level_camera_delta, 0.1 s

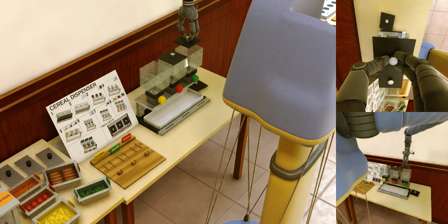R 114 1103 2142, 1 100 -1, 76 -2 -65, 11, tips 0 -17 176, 15 16 178, -15 16 178. Base. Camera 1522, 1 60 80, 100 -1 0

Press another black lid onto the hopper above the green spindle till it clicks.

R500524502501500501489t500518492i500487494m500485494 B500500500
